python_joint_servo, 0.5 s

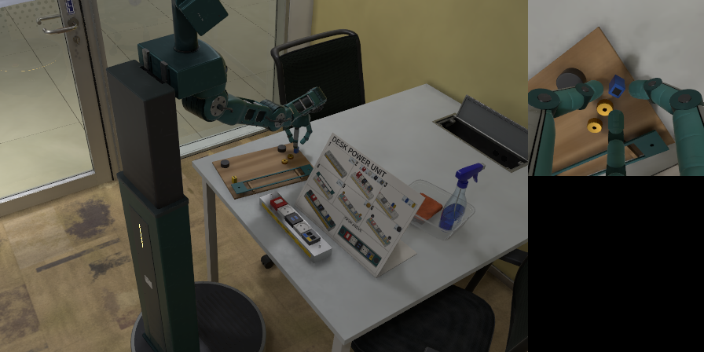R joints -9 52 37 40 -91 88, 609 158 59, 0 0 -100, 20 -98 0, 32, tips 0 -24 153, 21 12 153, -21 12 153. Torso joints 641. Base. Camera -669 -1160 1323, 51 60 -62, 78 -63 2
arm.servo_j([-0.161, 0.902, 0.647, 0.697, -1.581, 1.529])
arm.gripper.move(0.032)
arm.move_thumb(0.000, -0.024, 0.153)
arm.move_index(0.021, 0.012, 0.153)
arm.move_middle(-0.021, 0.012, 0.153)
torso.move(0.641)
base.move(0.000, 0.000, 0.000)

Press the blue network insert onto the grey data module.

arm.servo_j([-0.162, 0.953, 0.452, 0.700, -1.481, 1.423])
arm.move_thumb(0.000, -0.025, 0.153)
arm.move_index(0.022, 0.013, 0.153)
